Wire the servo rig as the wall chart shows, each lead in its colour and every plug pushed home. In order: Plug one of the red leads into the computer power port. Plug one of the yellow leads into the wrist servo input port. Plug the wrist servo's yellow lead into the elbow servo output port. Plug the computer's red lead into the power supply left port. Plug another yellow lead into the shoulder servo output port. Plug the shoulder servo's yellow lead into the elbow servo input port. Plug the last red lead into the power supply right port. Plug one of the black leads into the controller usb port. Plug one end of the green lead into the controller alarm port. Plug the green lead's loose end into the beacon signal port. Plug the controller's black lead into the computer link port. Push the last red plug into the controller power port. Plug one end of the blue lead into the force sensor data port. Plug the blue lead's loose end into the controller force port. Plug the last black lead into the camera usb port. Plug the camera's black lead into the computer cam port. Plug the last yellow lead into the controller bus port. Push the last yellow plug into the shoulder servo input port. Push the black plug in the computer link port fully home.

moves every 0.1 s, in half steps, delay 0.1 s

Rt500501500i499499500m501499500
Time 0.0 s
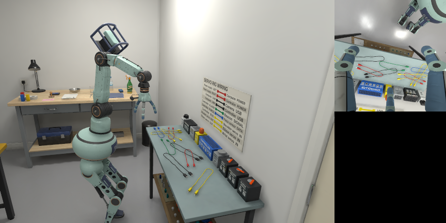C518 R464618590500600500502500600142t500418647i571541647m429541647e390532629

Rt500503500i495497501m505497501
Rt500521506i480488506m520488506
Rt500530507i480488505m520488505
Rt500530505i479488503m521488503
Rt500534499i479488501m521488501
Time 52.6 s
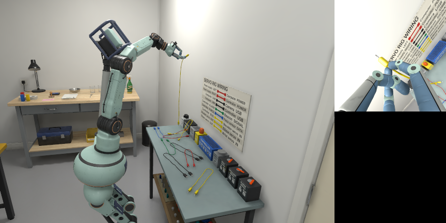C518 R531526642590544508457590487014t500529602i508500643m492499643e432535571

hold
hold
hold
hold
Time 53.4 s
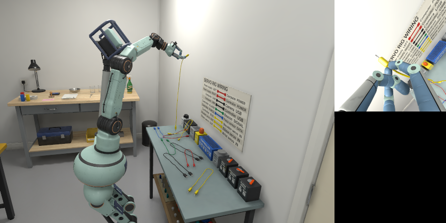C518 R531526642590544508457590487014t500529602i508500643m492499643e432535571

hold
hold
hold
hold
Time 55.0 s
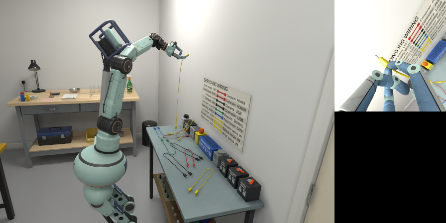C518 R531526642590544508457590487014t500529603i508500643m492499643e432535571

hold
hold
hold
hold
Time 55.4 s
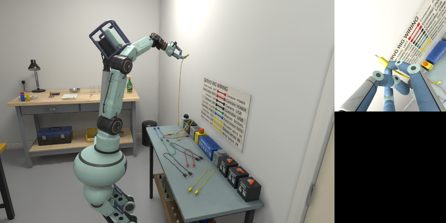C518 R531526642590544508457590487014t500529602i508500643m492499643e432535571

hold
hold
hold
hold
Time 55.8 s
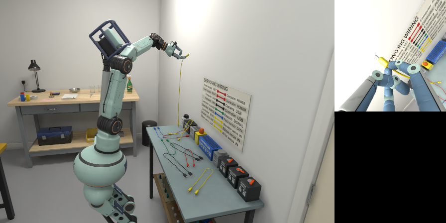C518 R531526642590544508457590487014t500529602i508500643m492499643e432535571

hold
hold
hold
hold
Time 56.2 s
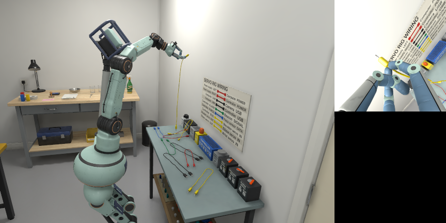C518 R531526642590544508457590487014t500528603i508500643m492499643e432535571

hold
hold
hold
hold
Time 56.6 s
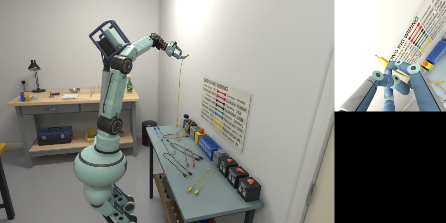C518 R531526642590544508457590487014t500529602i508500643m492499643e432535571

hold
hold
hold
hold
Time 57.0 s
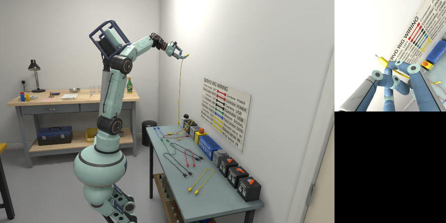C518 R531526642590544508457590487014t500529603i508500643m492499643e432535571

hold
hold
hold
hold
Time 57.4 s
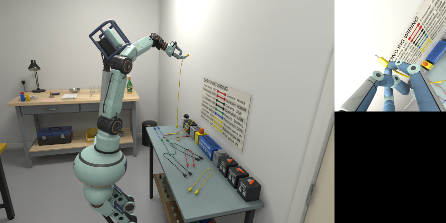C518 R531526642590544508457590487014t500529602i508500643m492499643e432535571

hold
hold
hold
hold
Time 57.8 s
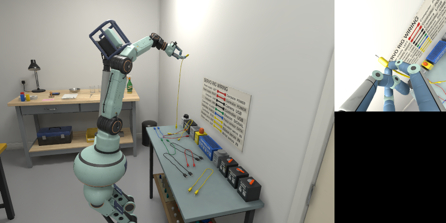C518 R531526642590544508457590487014t500529602i508500643m492499643e432535571

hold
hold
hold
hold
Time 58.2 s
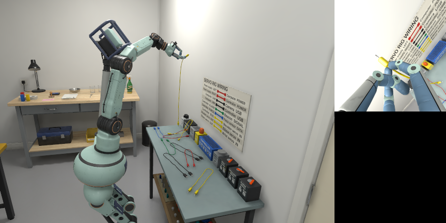C518 R531526642590544508457590487014t500528603i508500643m492499643e432535571

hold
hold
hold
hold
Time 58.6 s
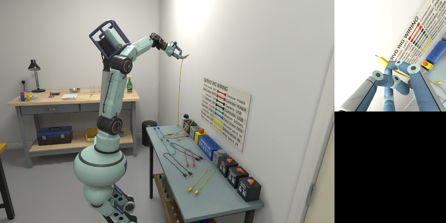C518 R531526642590544508457590487014t500529602i508500643m492499643e432535571

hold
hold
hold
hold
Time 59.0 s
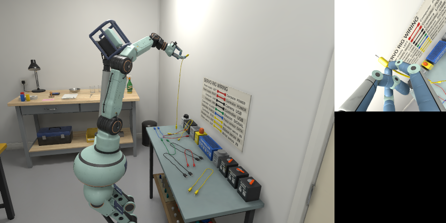C518 R531526642590544508457590487014t500529603i508500643m492499643e432535571

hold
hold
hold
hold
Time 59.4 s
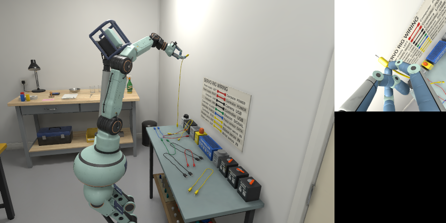C518 R531526642590544508457590487014t500529602i508500643m492499643e432535571

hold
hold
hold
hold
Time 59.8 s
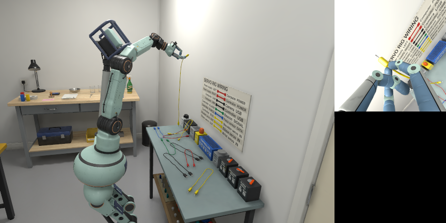C518 R531526642590544508457590487014t500529602i508500643m492499643e432535571

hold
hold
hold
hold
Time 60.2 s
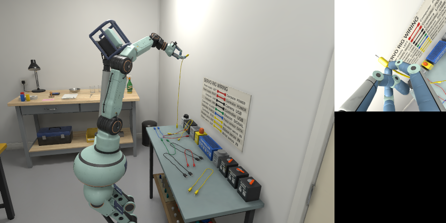C518 R531526642590544508457590487014t500528603i508500643m492499643e432535571

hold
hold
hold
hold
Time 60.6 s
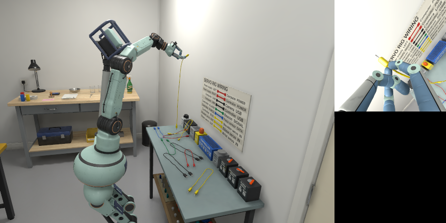C518 R531526642590544508457590487014t500529602i508500643m492499643e432535571

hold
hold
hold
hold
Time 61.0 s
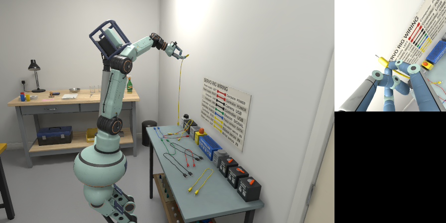C518 R531526642590544508457590487014t500529603i508500643m492499643e432535571

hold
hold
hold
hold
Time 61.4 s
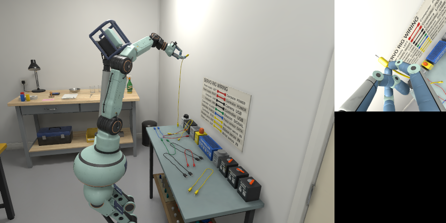C518 R531526642590544508457590487014t500529602i508500643m492499643e432535571

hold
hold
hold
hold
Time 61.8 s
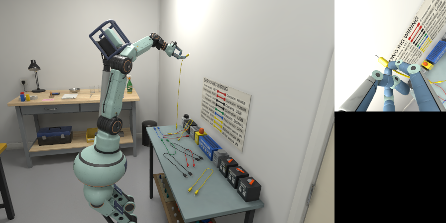C518 R531526642590544508457590487014t500529602i508500643m492499643e432535571

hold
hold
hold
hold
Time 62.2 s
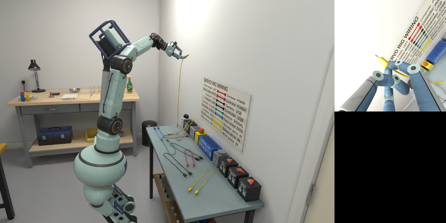C518 R531526642590544508457590487014t500528603i508500643m492499643e432535571

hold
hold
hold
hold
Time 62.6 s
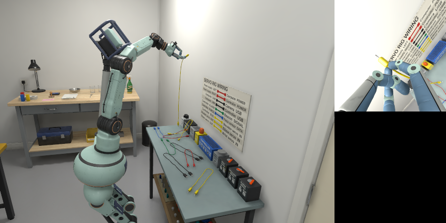C518 R531526642590544508457590487014t500529602i508500643m492499643e432535571

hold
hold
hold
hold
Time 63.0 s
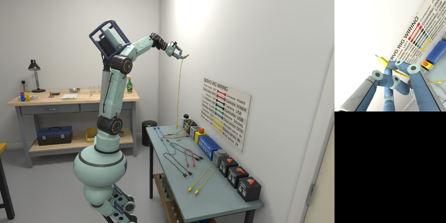C518 R531526642590544508457590487014t500529603i508500643m492499643e432535571

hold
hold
R507514501503502501500
R514530502504506503500
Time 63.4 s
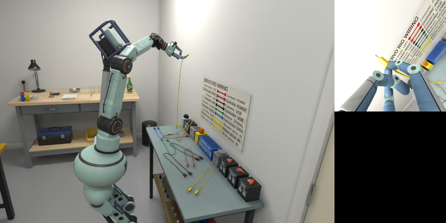C518 R531526642590544508457590487014t500529602i508500643m492499643e432535571

R517536502502506504500
R516536505502506504500
R515534503502506504500
R517534502502506504500
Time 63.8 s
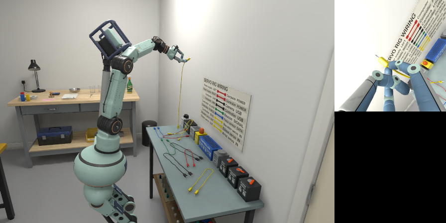C518 R535533642589545505455589491014t500529602i508500643m492499643e433535572

R517534502504506503500
R515534503504506503500
R515534503502506504500
R515534503502508504500
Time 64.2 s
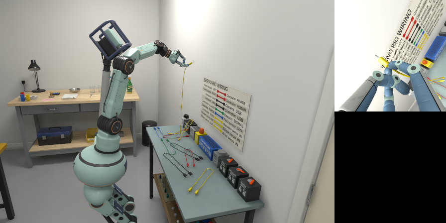C518 R538541642588547502453588495014t500528603i508500643m492499643e434536574

R515534503504508503500
R515534503504506503500
R513534500503504501500
R511536499503504501500
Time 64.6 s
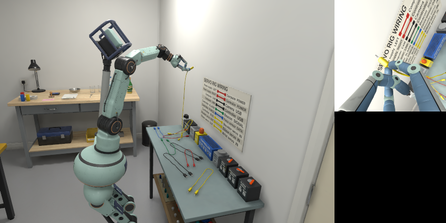C518 R542548643587549498451587500014t500529602i508500643m492499643e437537576

R506534495
R503534492501502502500
R497532490
R495532487
